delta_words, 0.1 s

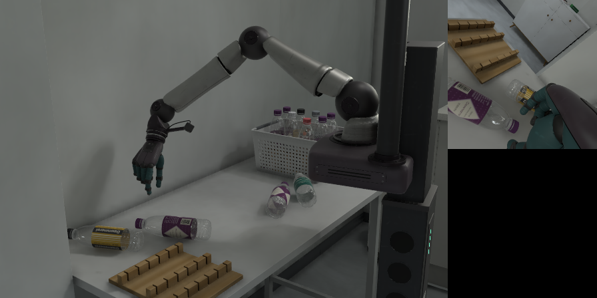R -222 562 1485, 0 100 1, -35 1 -94, 27, tips 15 18 124, 15 76 126, 6 43 74, -10 40 66, -21 39 59. Base. Camera 1453, -1 29 96, 100 2 0

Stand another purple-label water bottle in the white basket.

R left 19 down 39 near 28 ccw 6 open 1t500500500i500500500m500500500r500500500l500500500
